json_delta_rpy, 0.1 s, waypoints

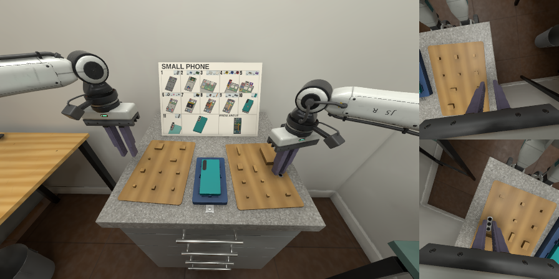R 473 -231 17, 0 0 -100, -25 97 0, 14. L 508 266 67, 0 0 -100, 2 100 0, 23. Base. Head 0 40. Camera 155 0 417, 77 0 -64, 0 -100 0

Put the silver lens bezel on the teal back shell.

{"right": {"position": {"x": 0.0, "y": 0.0, "z": 10.0}, "rotation": {"roll": 0.0, "pitch": 0.1, "yaw": 0.0}, "grip": 0.10}, "left": {"position": {"x": 0.1, "y": 0.0, "z": 0.0}, "rotation": {"roll": 0.3, "pitch": 0.0, "yaw": -0.4}}, "head": {"pan": 0.1, "tilt": 0.0}}
